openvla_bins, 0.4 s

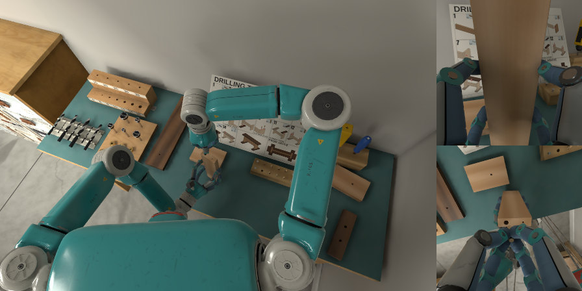R -39 1 804, 7 44 90, 13 89 -44, 1, tips 0 -6 124, 9 0 124, 0 9 124, -6 0 123. L -26 89 956, 58 -75 32, 53 5 -85, 79, tips 0 47 123, 45 0 122, 0 -45 123, -47 0 123. Base. Camera 1025, -7 -44 -90

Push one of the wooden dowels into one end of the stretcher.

125 131 133 127 127 124 0 128 128 128 128 128 128 128 128 128 128 128 128 128 128 128 128 128 128 131 128 128 128 128 128 128 128 128 128 128 128 128 128 128 128
